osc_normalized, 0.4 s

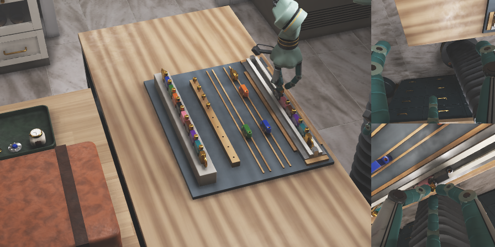R 354 -332 984, 0 0 -100, -99 -13 0, 11, tips 0 -13 147, 12 7 147, -11 7 147. L 519 153 1175, 0 0 -100, 0 -100 0, 142, tips 0 82 147, 71 -41 147, -71 -41 147. Base. Camera 1487 592 2136, -46 -57 -67, -77 64 -2

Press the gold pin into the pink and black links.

[0.000, 0.000, 0.000, 0.000, 0.000, 0.000, 1.00, 0.000, 0.044, 0.003, -0.030, -0.023, 0.001, 0.039, -0.020, 0.002, 0.000, 0.000, 0.000, 0.000, 0.000, 0.000, -1.00, 0.000, 0.000, 0.000, 0.000, 0.000, 0.000, 0.000, 0.000, 0.000, 0.000, 0.000, 0.000]
